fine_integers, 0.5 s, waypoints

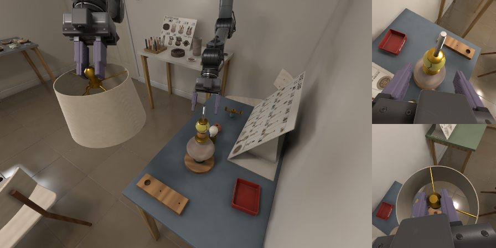R 774 -98 1261, 72 9 -69, 14 -99 1, 26. L 582 173 1021, 70 -8 -71, -12 -99 0, 80. Base. Camera 1105 139 1428, -73 -6 -68, -8 100 0
77440,-9768,126071,-28372,-2032,-12200,2596,58227,17261,102080,28618,-1673,11717,7952,0,0,0

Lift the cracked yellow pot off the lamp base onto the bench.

77429,-9747,126120,-28362,-2033,-12208,1502,63066,16663,97886,28449,-1937,11844,7952,-1,16,-2
